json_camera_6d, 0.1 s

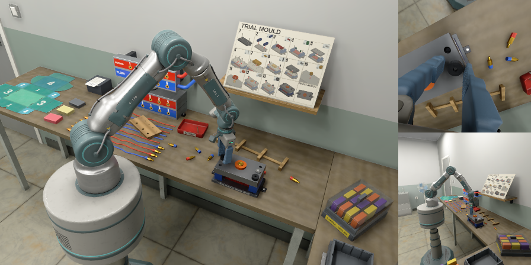R 104 98 1446, -5 75 66, -38 -62 68, 41. Camera 1059, 2 -80 -60
{"arm": {"position": [0.104, 0.098, 1.446], "rotation": [-0.922, 0.221, -0.317, -0.383, -0.623, 0.682], "gripper": 0.041}}

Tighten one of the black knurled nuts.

{"arm": {"position": [0.096, 0.102, 1.441], "rotation": [-0.613, 0.462, -0.641, -0.785, -0.450, 0.426], "gripper": 0.041}}
